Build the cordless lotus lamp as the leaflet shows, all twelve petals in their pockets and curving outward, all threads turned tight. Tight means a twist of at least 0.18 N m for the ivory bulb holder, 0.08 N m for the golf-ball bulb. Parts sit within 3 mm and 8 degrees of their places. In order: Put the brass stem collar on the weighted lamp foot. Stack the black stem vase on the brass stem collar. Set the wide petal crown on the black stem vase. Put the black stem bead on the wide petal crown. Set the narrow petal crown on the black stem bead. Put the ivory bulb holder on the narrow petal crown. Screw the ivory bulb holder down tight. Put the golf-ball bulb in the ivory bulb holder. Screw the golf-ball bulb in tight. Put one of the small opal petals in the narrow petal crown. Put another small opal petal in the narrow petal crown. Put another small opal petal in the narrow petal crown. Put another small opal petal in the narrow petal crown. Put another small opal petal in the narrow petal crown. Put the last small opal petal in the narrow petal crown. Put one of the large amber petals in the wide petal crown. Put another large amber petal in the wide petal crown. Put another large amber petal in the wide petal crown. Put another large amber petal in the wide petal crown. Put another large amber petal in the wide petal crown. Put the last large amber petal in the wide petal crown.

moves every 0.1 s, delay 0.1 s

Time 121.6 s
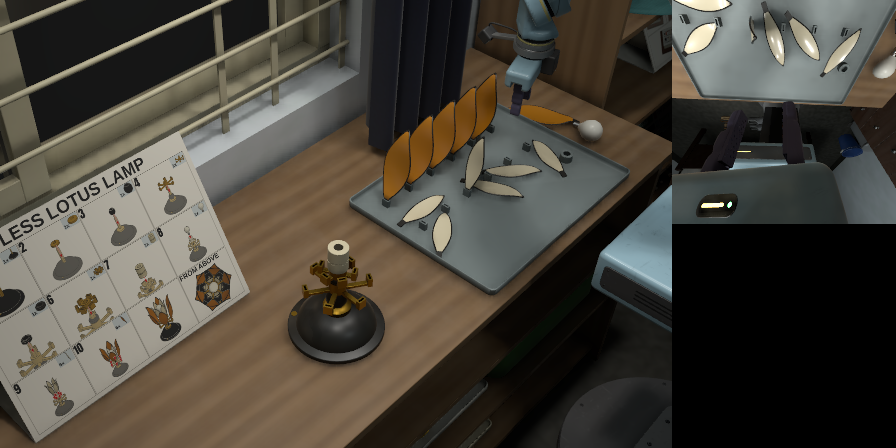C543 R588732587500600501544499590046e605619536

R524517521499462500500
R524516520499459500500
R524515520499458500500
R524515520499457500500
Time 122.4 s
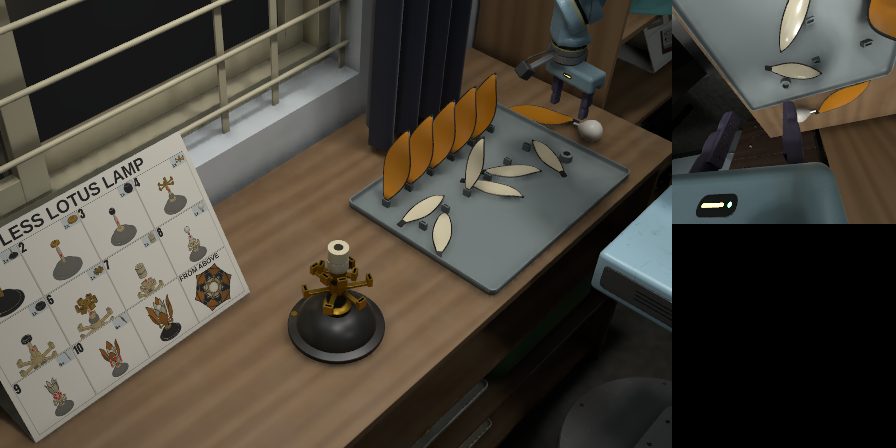C543 R609746605501600498431502572054e619623569

R524515520499458500500
R523516520499458501500
R523517519498457501500
R523518519498457500500
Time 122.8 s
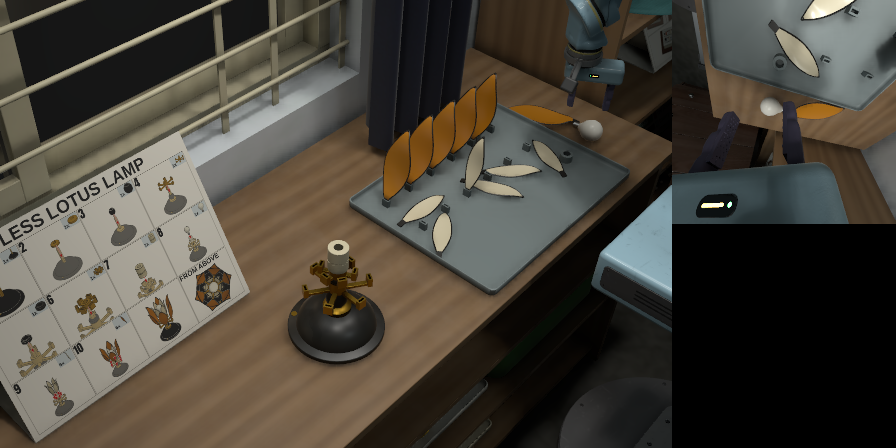C543 R619753613502600498401502515054e630628583

R522520519499458501500
R521522518499460501500
R518525514499469501500
R512526510499481501500
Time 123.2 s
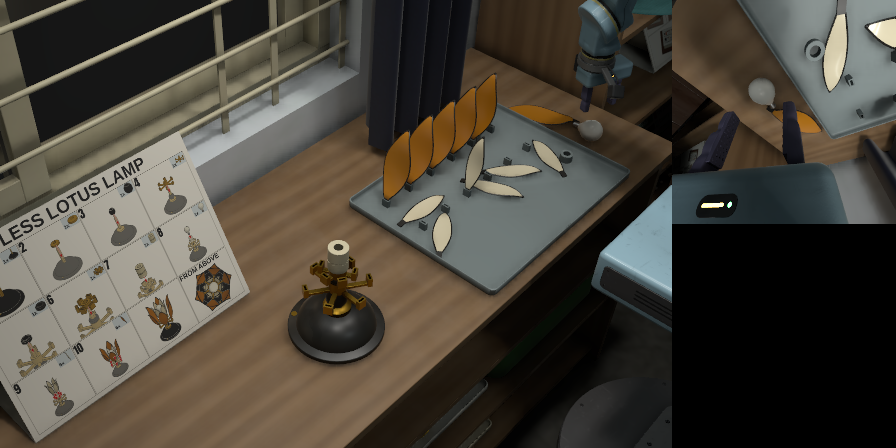C543 R629762622503600496413501452054e641636595

R507521505500491500500
R503514502
R500506500
hold
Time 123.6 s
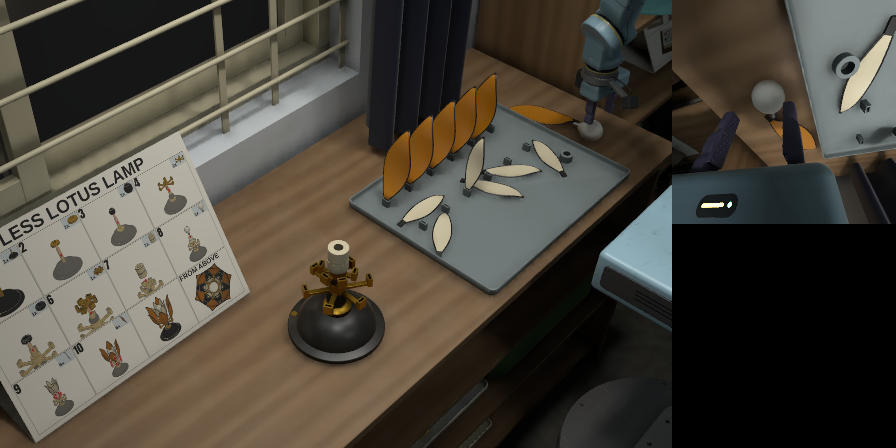C543 R633772625503600496423500436054e643644602

hold
hold
hold
R499504500500503500500
R499509501500506500500
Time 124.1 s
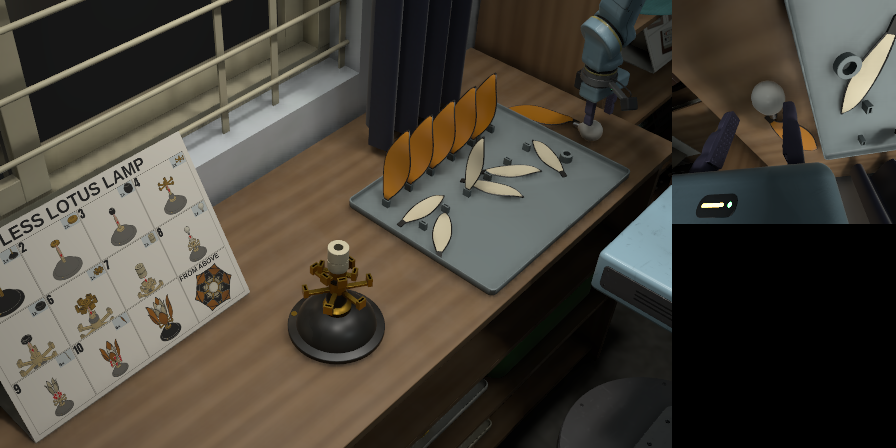C543 R633772625503600496423500437054e643644602

R498514502500509500500
R498517503500510501500
R498517503500508501500
R499515502500505500500
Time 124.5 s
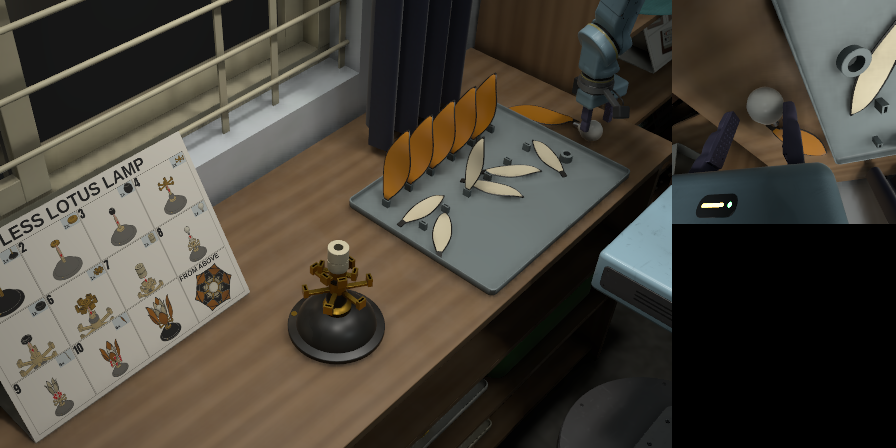C543 R632777625502600496416500446054e641649605

R499509501
R499505501
hold
R500501500
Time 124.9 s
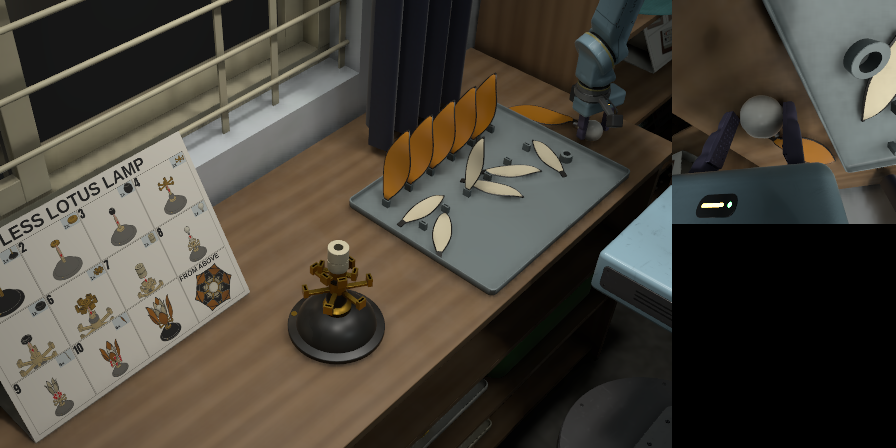C543 R631782626502600496413500450054e640653607

R500500500500500500494
R501500500
hold
hold
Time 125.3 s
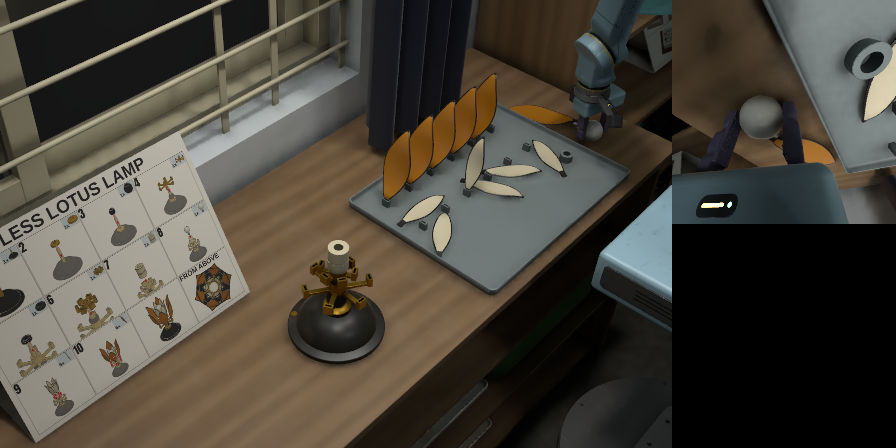C543 R632782626502600496413500450048e640653607

R500500500500500500460
R500500500500500500460
R500500500500500500490
R500500500500500500490
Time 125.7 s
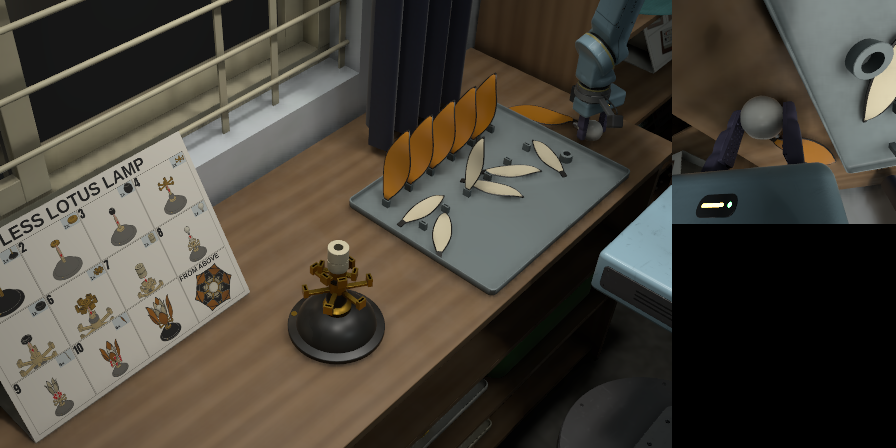C543 R632782626502600496413500450043e640653607

R500500500500500500490
hold
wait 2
R500493500
R499484499
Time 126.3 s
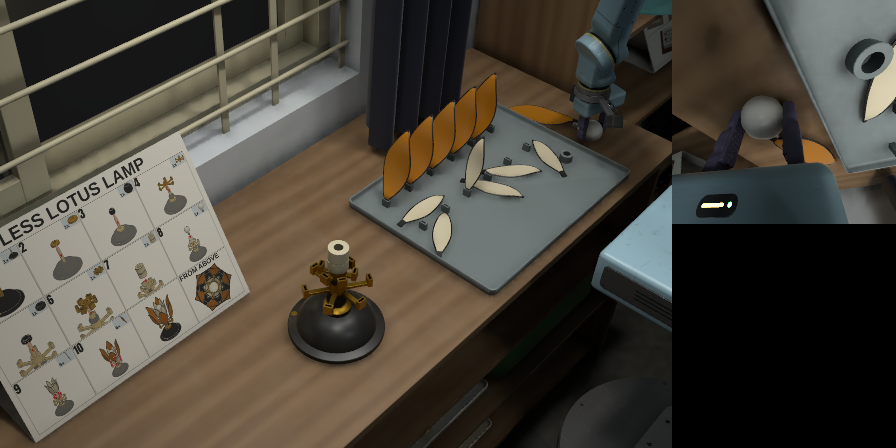C543 R632782626502600496413500450043e640653607

R495475494
R487471488499500500500
R475471477497501499500
R465472466494502499500e485477478
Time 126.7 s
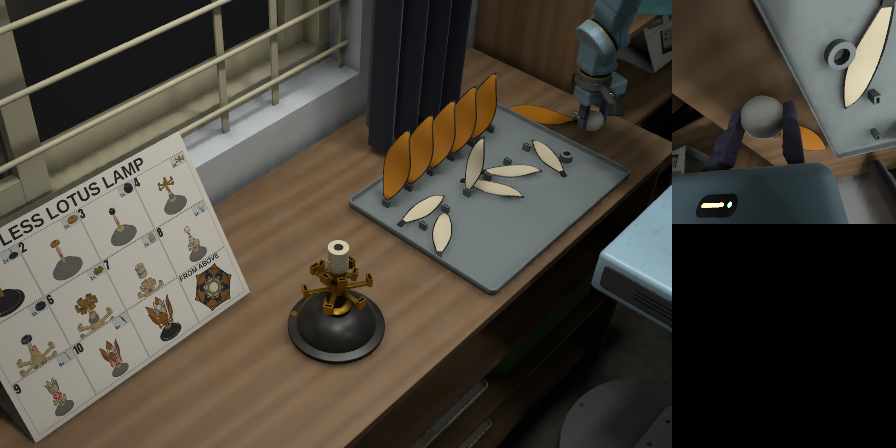C543 R629773624502600496413499450043e640644602

R461475461490503499500
R461476460488504499500
R459477459487504498500
R459477458486504498500
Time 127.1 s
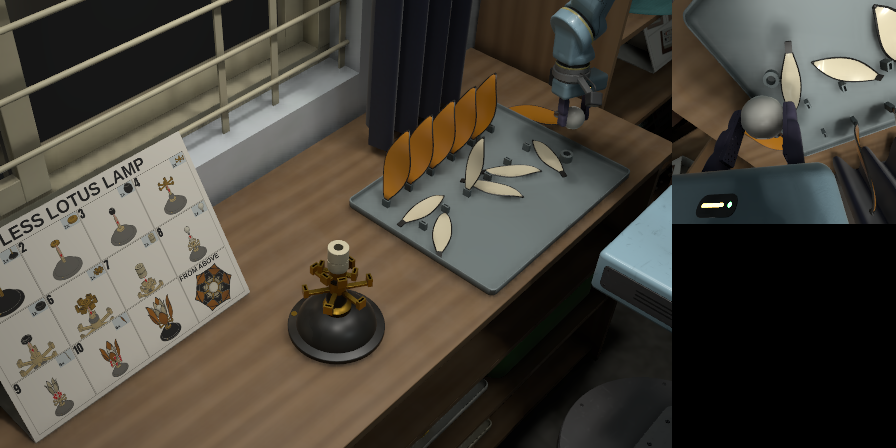C543 R613761607503598483411495455043e633636592

R459478458486505498500
R459478458486505498500
R458478459487504498500
R457479458486504497500
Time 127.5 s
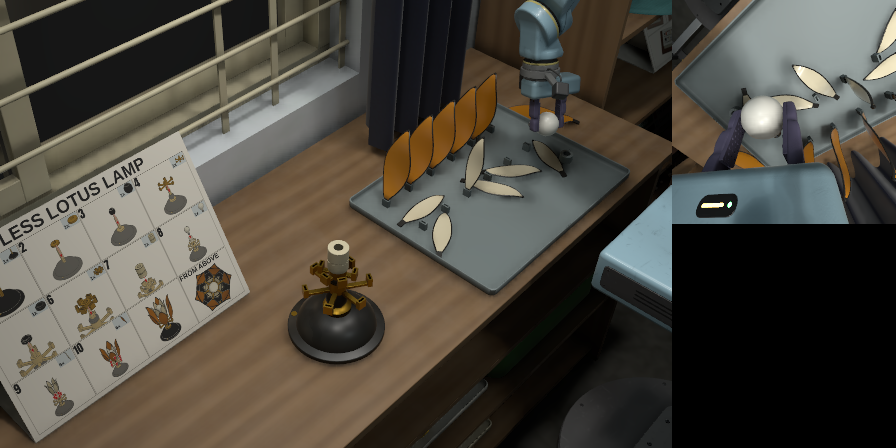C543 R595751588505593463408490463043e626632586

R458480459486504497500
R458480459487504497500
R458480458487504497500
R457481458486504497500
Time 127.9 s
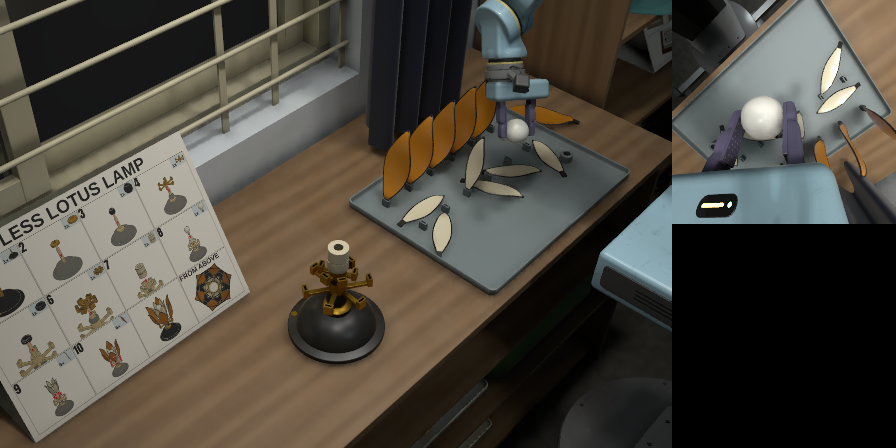C543 R576741570506583445405488471043e618633581

R458483459486504497500
R457483458487504496500e478515496
R457484457487503496500
R457484457487503496500
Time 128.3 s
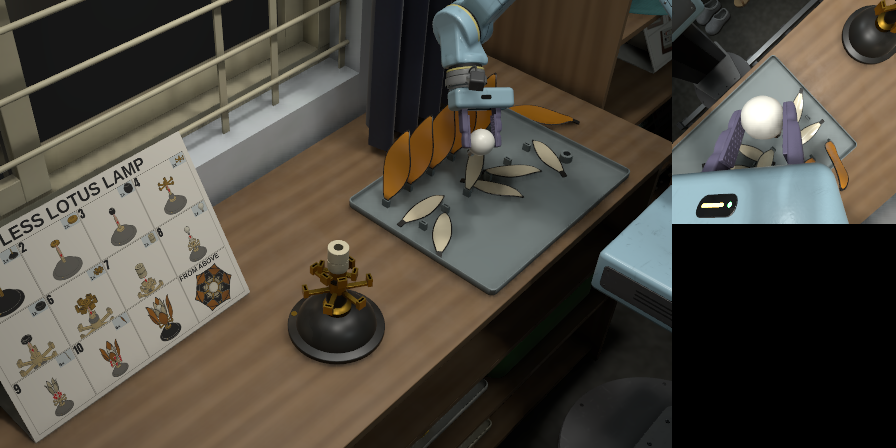C543 R557733551507571429403489479043e608638578

R457486458487503496500
R456487458486503496500
R455489457486503496500
R456491458487503496500
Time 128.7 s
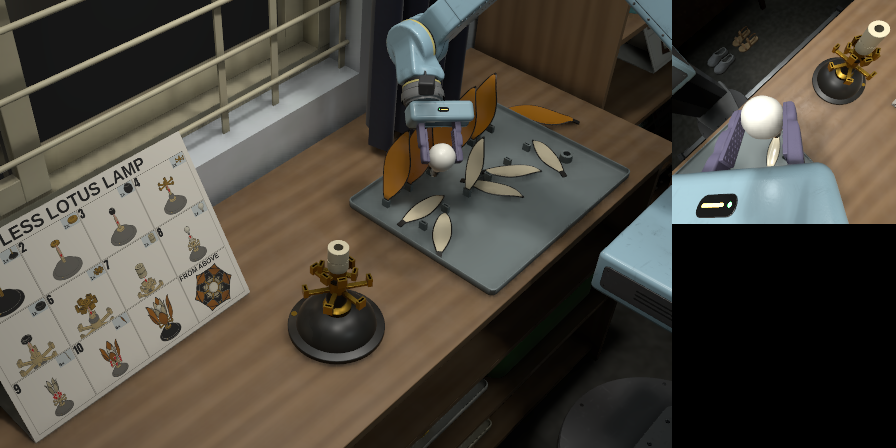C543 R538727532509554416401492485043e596647574

R456493457487503496500
R455495458487503495500
R456498458489503496500
R458500460491502497500
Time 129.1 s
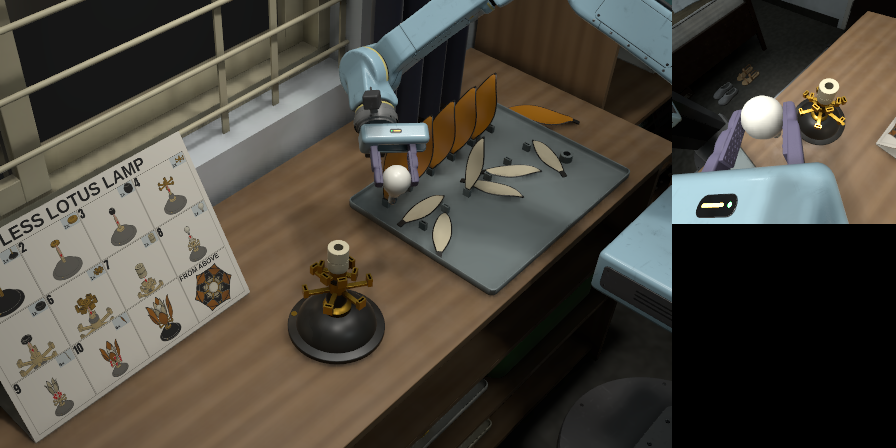C543 R519723513509536407401497489043e582660566

R464503466493501498500
R471506474496501499500
R480505483
R488504490500501500500
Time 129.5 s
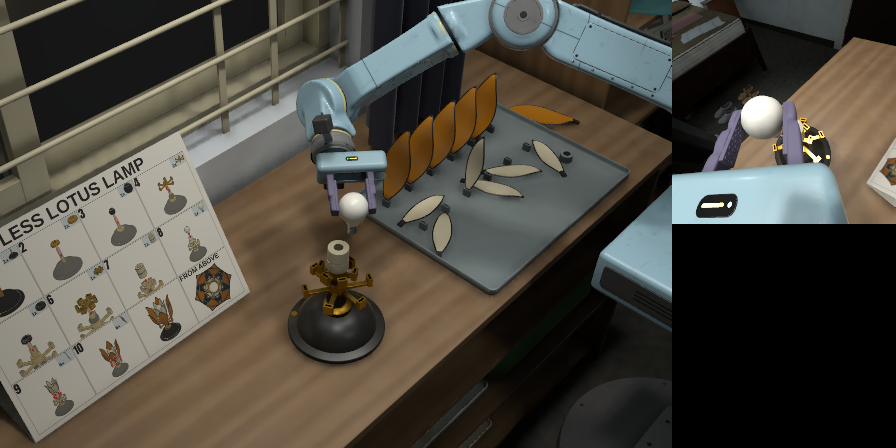C543 R503724497509526404400500491043e571675554

R495503496
hold
hold
hold
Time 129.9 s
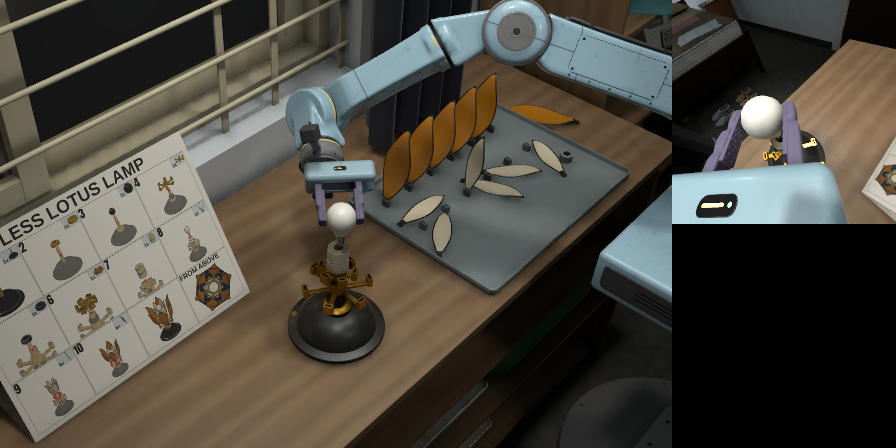C543 R500725494508526404400500491043e570678551

hold
R499501501
R498502501
R498504501
R498504501
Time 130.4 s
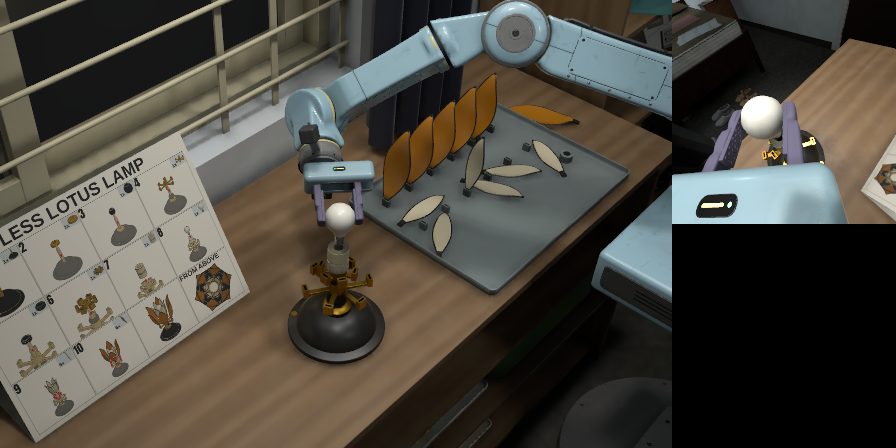C543 R500725495508526404400500491043e569679551

R499505501
R500505500
R500505500
R500505500
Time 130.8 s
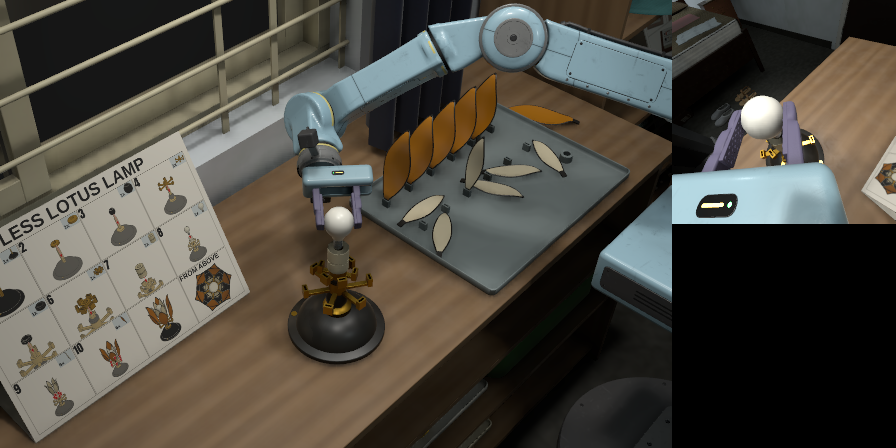C543 R499728495508526404400500491043e569681551

R500505500
R500505500
R500505500
R500505500
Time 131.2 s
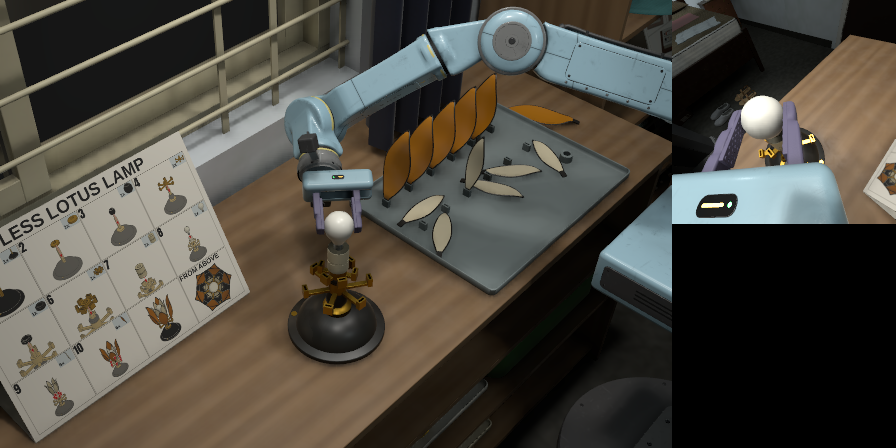C543 R499730495508526404400500491043e569682551

R500504500
hold
hold
R498502500500500500514
R497502500502500501500
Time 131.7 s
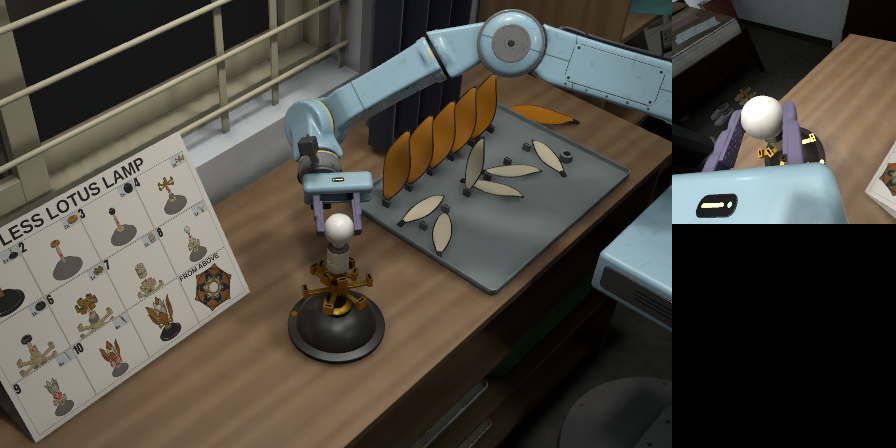C543 R499731495508526404400500491043e568683551

R495502500510500502500
R496500500520500502500
R498501499530500502500
R500503500538499503500
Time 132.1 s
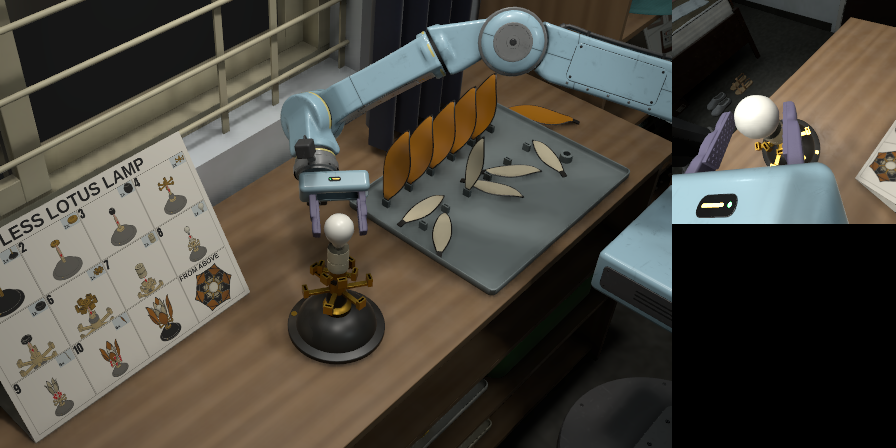C543 R498731495508541409400500491057e568678547

R501502500539493505500
R501500498537485507500
R502501496532474509500
R504501493529464510500
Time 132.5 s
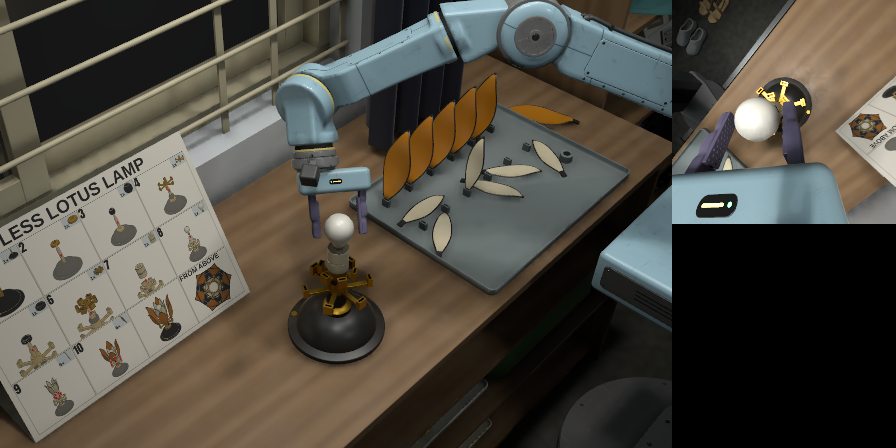C543 R498732495510583446402499480057e570663529

R505501493526460513500
R506501493522458516500
R509500494515455516500
R510500495509452512500e513474498
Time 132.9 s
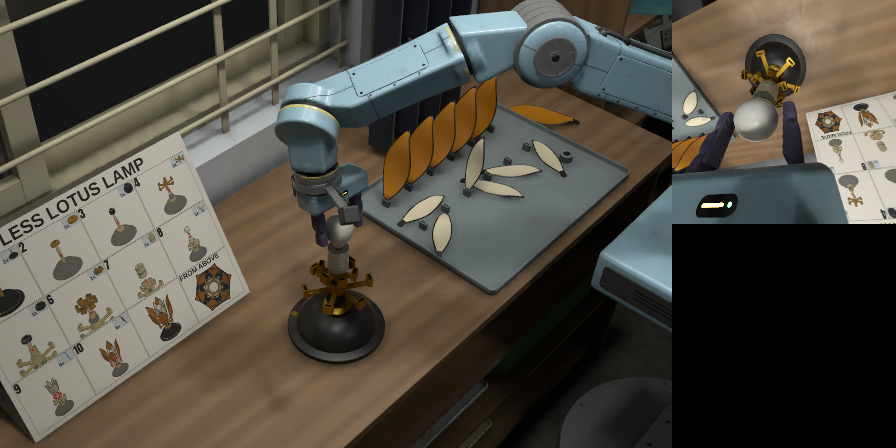C543 R500732492509599489430499428057e572658512

R512500497504449507500
R513500499501447503500
R513500500500445501500
R513500503500446500500
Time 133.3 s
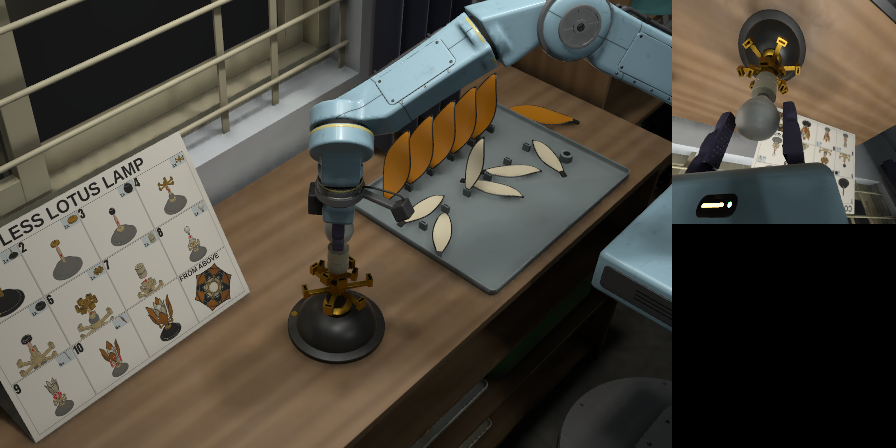C543 R505732491500600500501500400057e576649514

R512500506501446500500
R510500508500446500500
R508500510500447500500
R506500512500448500500
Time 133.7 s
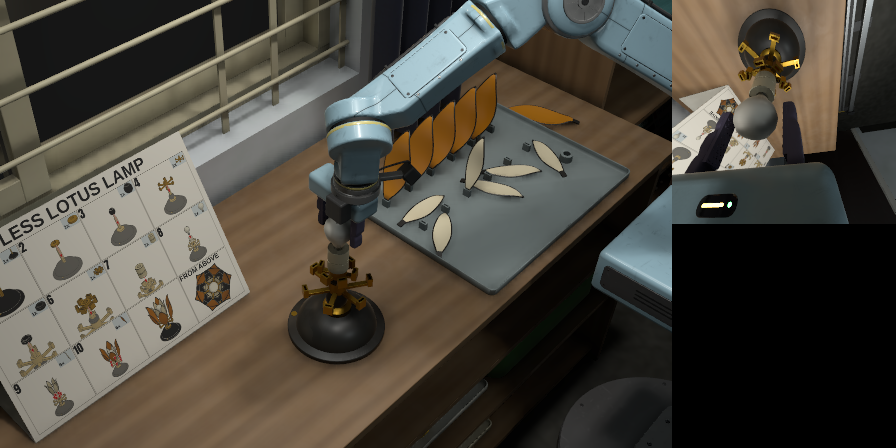C543 R510732493500600500576500435057e578646522

R503499512500448500500
R500500512500450500500
R498501512500451500500e498509522
R497500512500452500500e497511521
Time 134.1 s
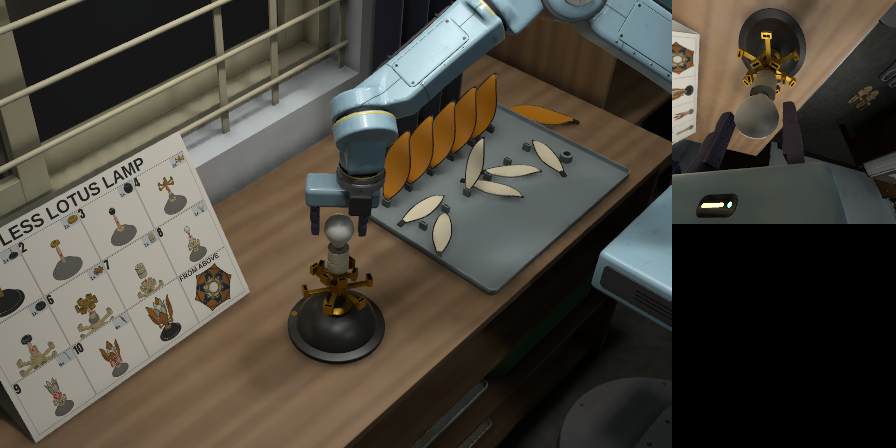C543 R512732498500600500600500508057e578646530

R494500511500452500500e496514521
R492500509500451500500e493524527
R491500508500454500500e492528528
R492500507500462500500e494520516
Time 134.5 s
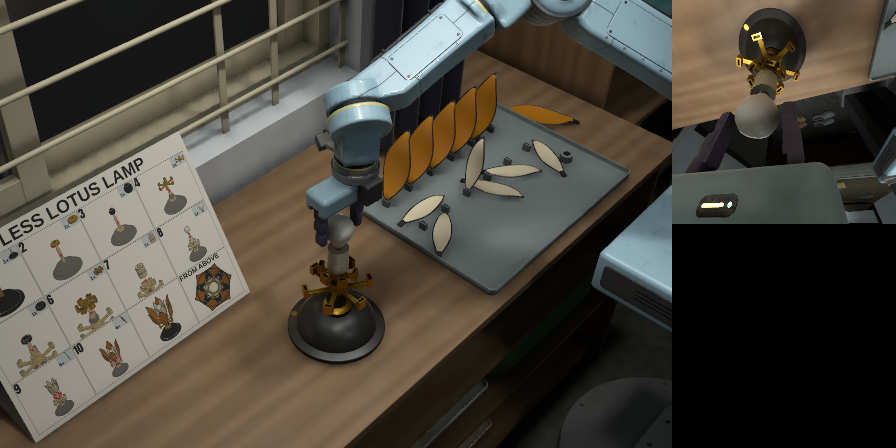C543 R509732503500600500567500574057e576654541

R493500503500471500500
R496501501500485500500
R499500500500496500500
hold
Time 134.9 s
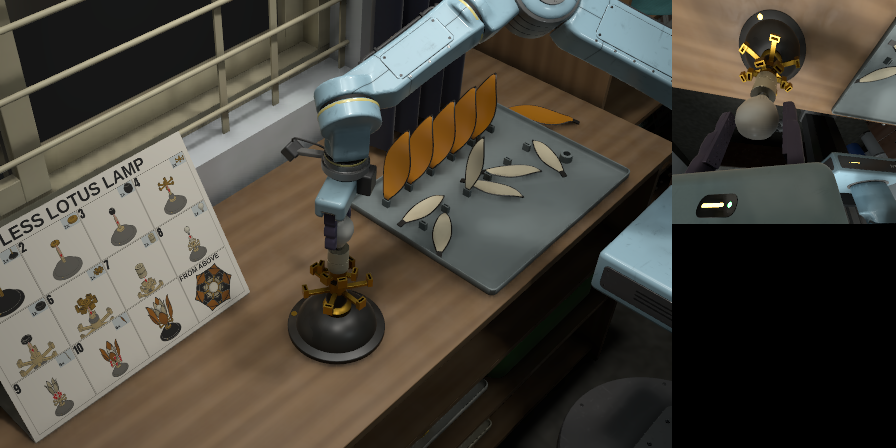C543 R506732505500600500530500595057e574660545

R500500499500500500500
R500500500
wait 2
R500501498500500500491
R500502496500500500460
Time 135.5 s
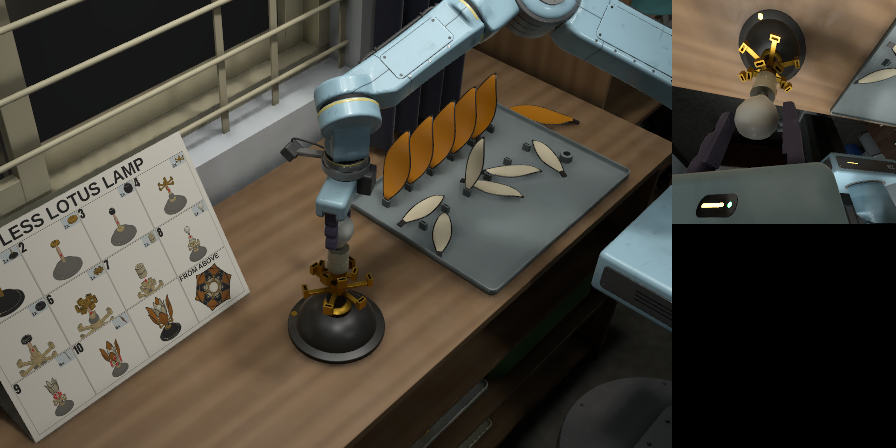C543 R506732505500600500529500596057e574659544

R499501495500500500460
R499500497500500500460
R499500500500500500490
R500500500500500500490
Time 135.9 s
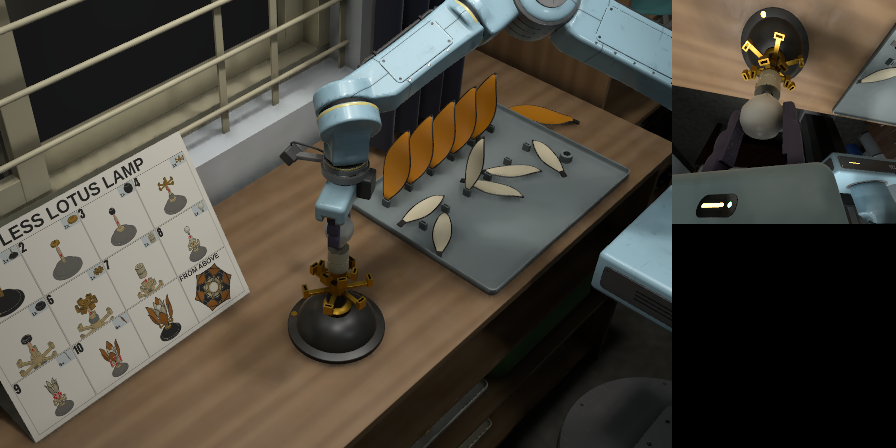C543 R506733503500600500529500596043e573660543

R500500500500500500490
hold
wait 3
R502501500500513500500
R504501498500527500500
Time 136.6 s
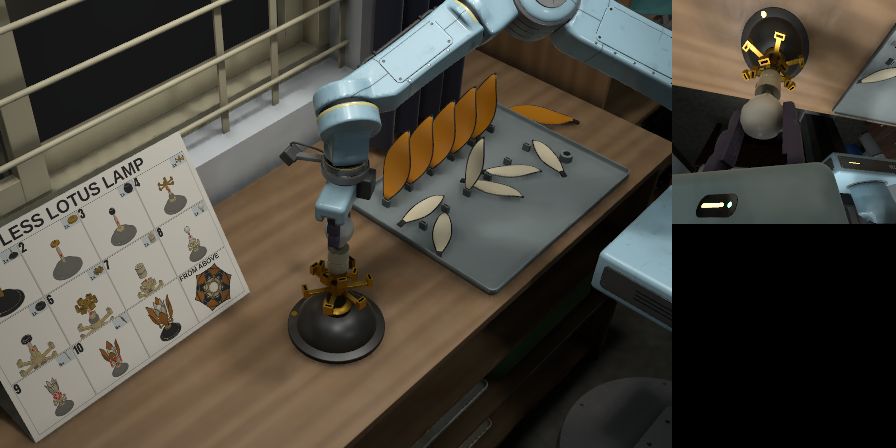C543 R506733503500600500532500595042e573660543

R505502496500538500500e504486489
R506502494500547500500e507476476
R505502493500551500500e508473466
R504502492500552500500e508475460
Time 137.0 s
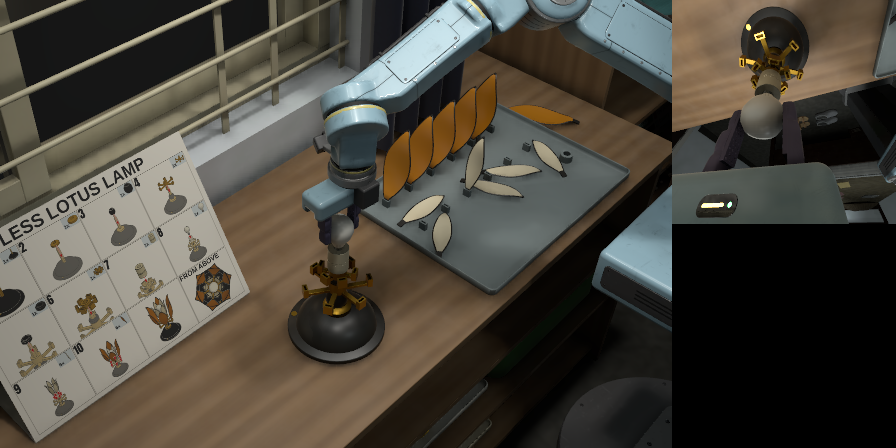C543 R509733501500600500582500557042e575653538

R502502492501552500500e505485466
R500502492501553500500e502493475
R498502492500552500500
R496502492500553499500
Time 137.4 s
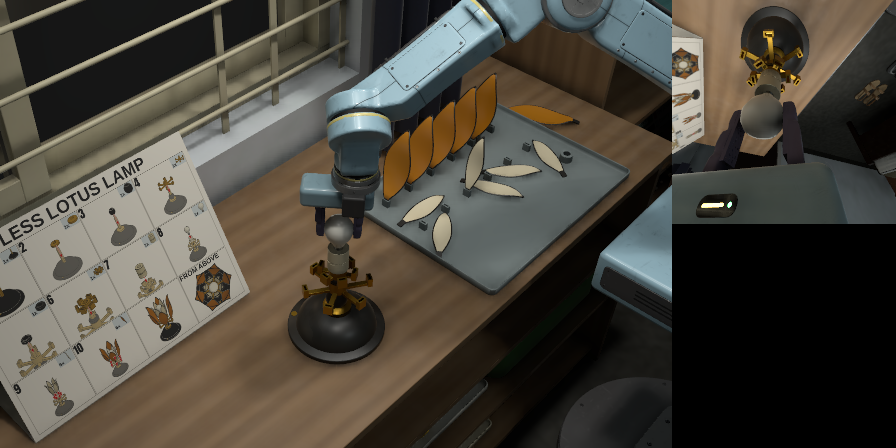C543 R510733497500600500598500481042e578646524

R495502494500553499500
R494502495500553499500
R492502496500554499500
R492503497500554499500
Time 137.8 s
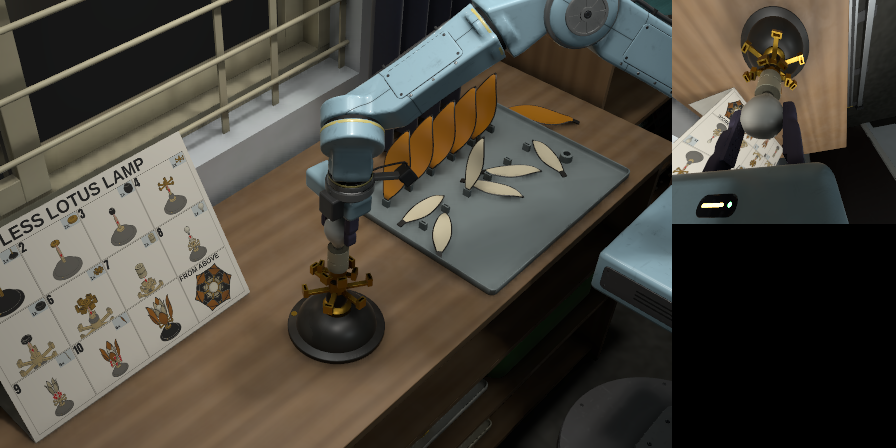C543 R507733494500600500553500415042e578646516

R492503499500553499500
R491503501500554499500
R492503504500553499500
R493503505500553500500
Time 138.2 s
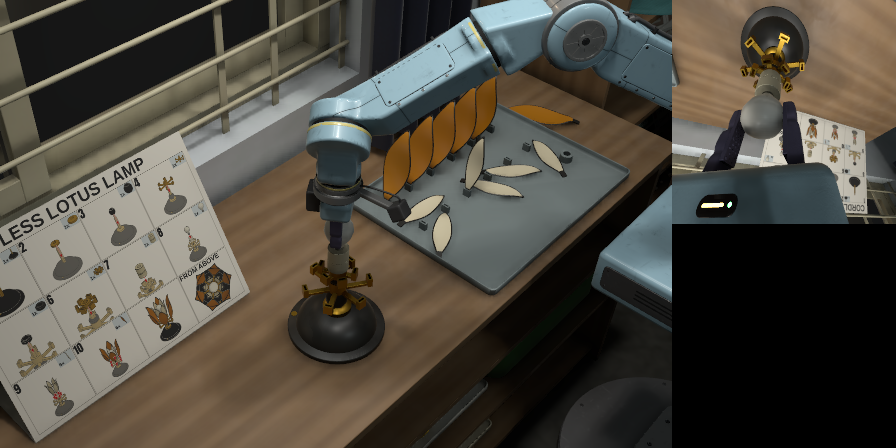C543 R503733493500600500475500403042e577649508

R494503507500554500500
R495503509499554499500
R497503510499554499500
R498503510500555500500
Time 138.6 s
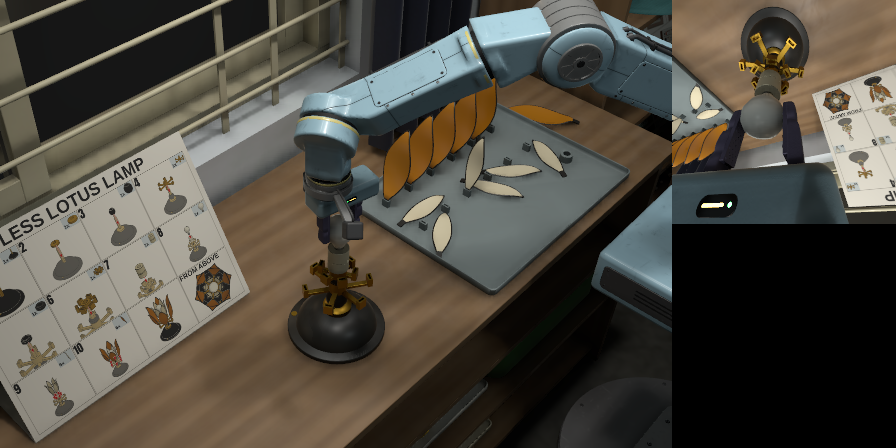C543 R500733495500600500412500453042e576652503

R501503510500553500500
R502503510500553500500
R504503510500554499500
R506503509500554499500
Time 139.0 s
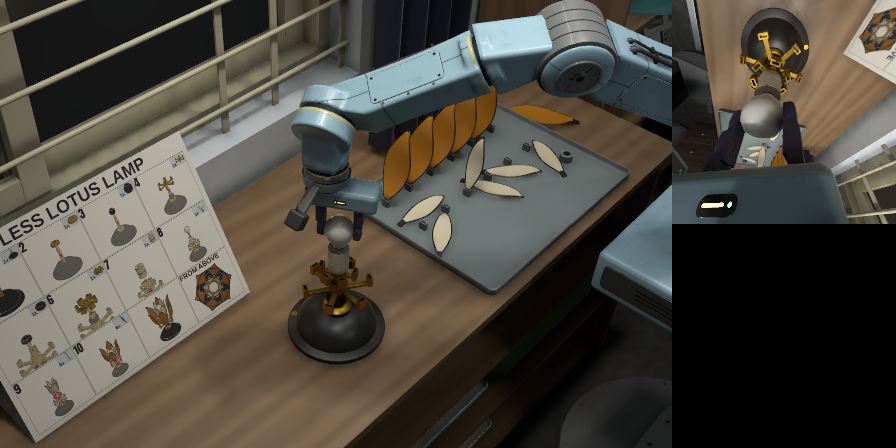C543 R500733500500600500406500533042e576653499

R508503507501553499500
R509503506501553499500
R510504504501554499500
R510504502500553499500
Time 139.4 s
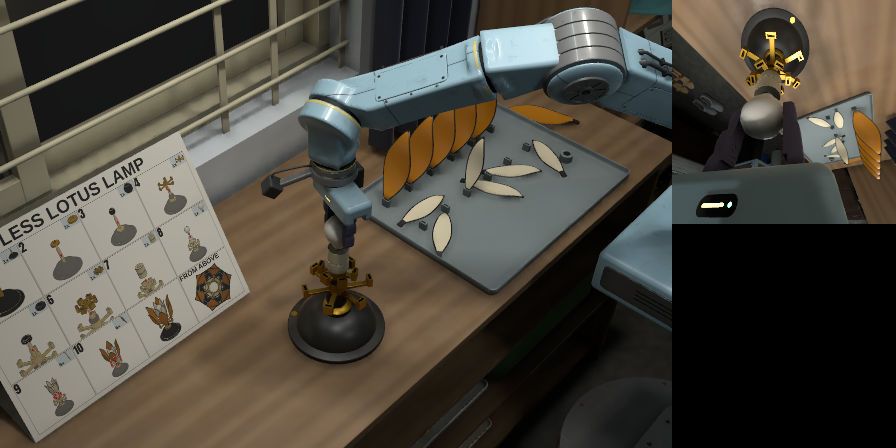C543 R502733503499600500460500592042e578653494

R511504500500554499500
R510504499500552499500
R509504498500544499500e504510476
R506504498500534499500e503518472
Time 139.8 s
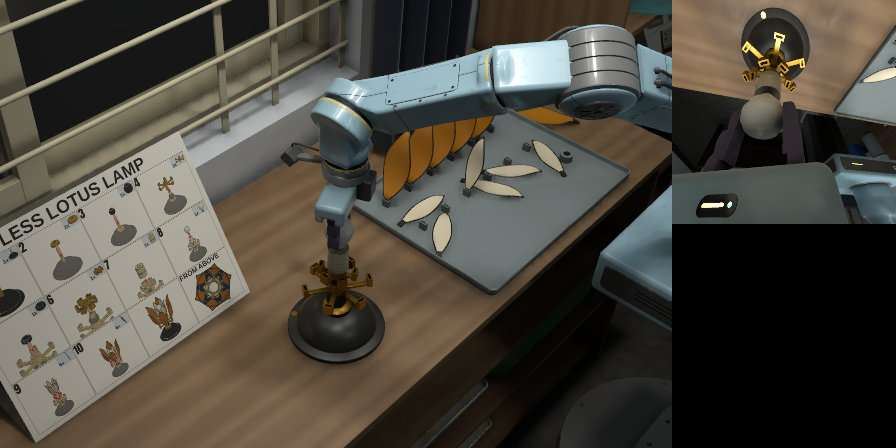C543 R506733503499600500538501593042e581653486

R504504498500521499500e501516479
R502504499500508499500
hold
hold
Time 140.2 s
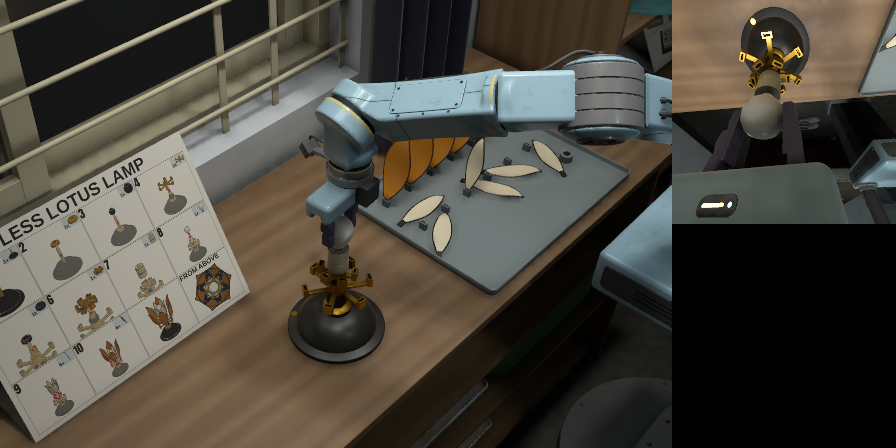C543 R508733502499600500561501579042e582658477

R501504502500499499514
R502504503500497499500e499505497
R501503505500487499500e498505499
R499501505500475500500
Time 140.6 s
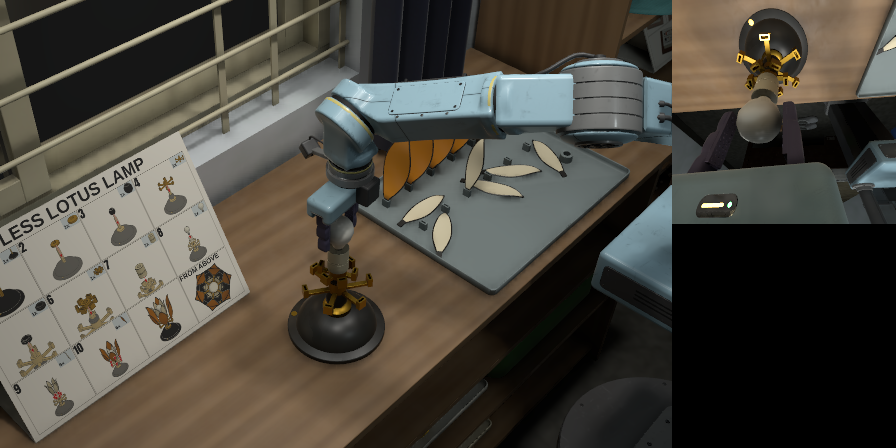C543 R508734503500600500558500582057e582659477

R493500506500461500500
R489500503500451500500
R488500500500448500500
R488499498500448500500
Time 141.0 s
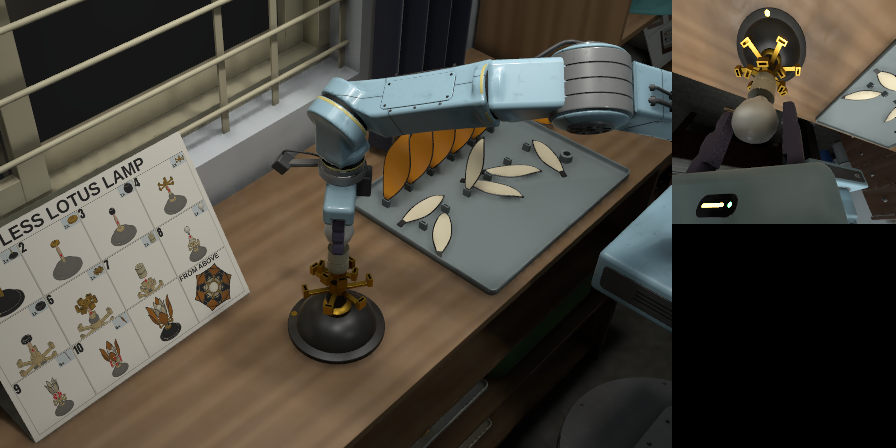C543 R505734505500600500497500600057e580657483

R488500496500448500500
R489500494500447500500
R491500491499447500500
R492500490499447500500
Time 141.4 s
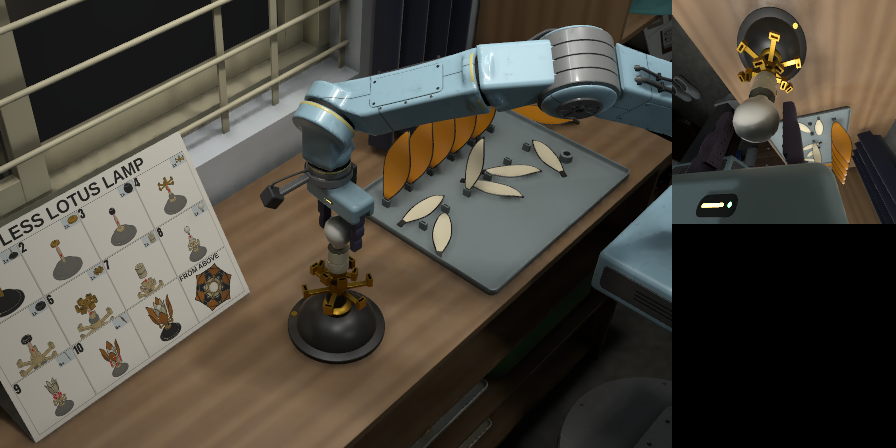C543 R500734503500600500426500567057e577657491

R495500489500447500500
R498500487500448500500
R500499487500447500500
R502500488500447500500
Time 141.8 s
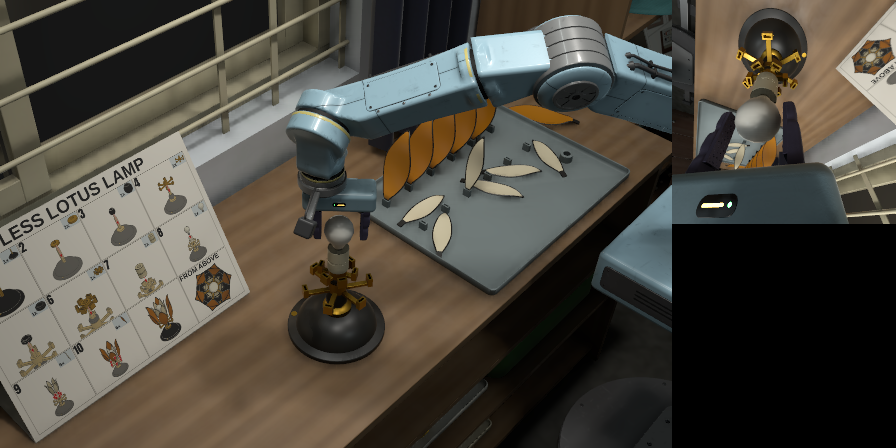C543 R498734497500600500400500492057e575657496

R505500489500447500500
R507500489500448500500
R509500492500448500500
R511499493500448500500
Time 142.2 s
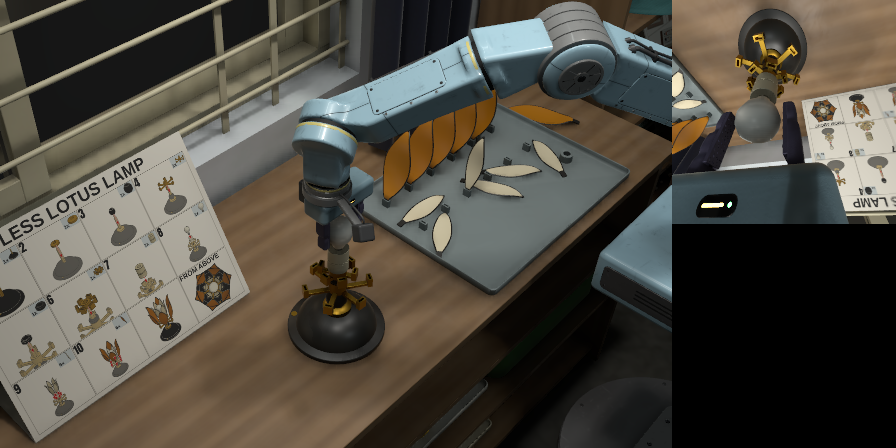C543 R500734493500600500437500422057e576654499

R512500496500447500500
R512500498500447500500
R513500501500447500500
R513499503500446500500
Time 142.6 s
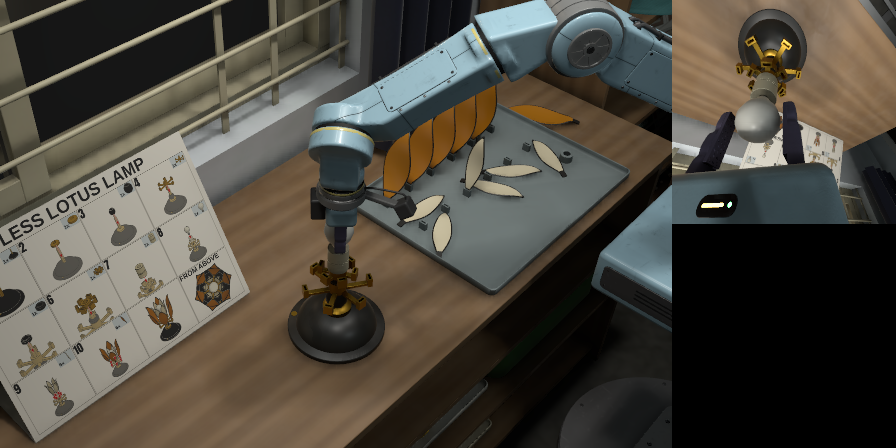C543 R506734491500600500514500401057e578649504

R511500506500447500500
R509500508500447500500
R508500509500447500500
R506500511500448500500
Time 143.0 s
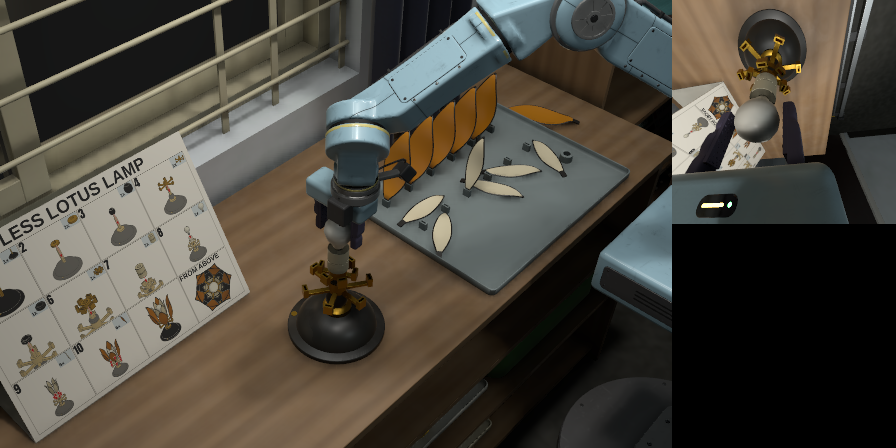C543 R510734494500600500582500442057e579645512

R504500512500447500500
R502500513500447500500
R498500512499449500500
R496500512499450500500
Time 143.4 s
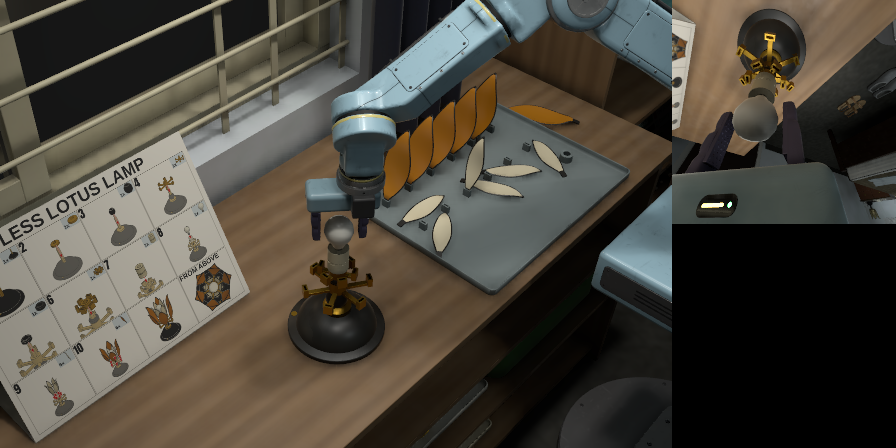C543 R512734499500600500598500520057e579644522

R494500511500451500500
R493500509500451500500e493517528
R492500507500457500500e492521531
R492500507500467501491e494515519
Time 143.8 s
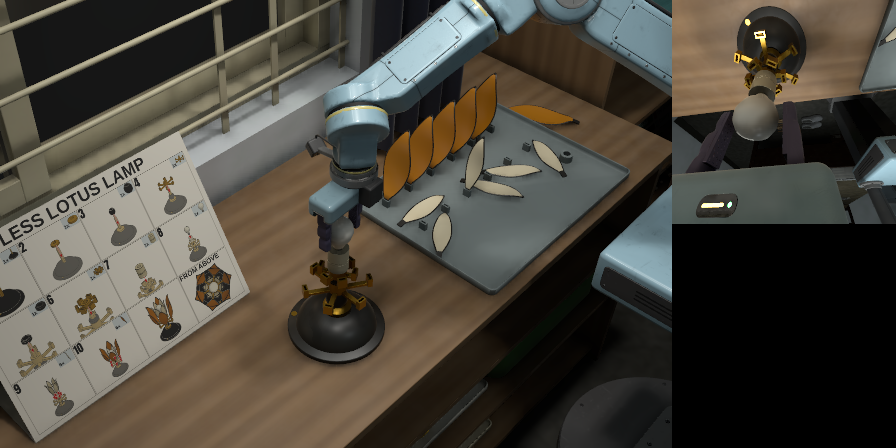C543 R509734503500600500558500582057e577649532

R495499500500480500500
R497500497500493500460
R498500497500499500460
R500501499500501500490
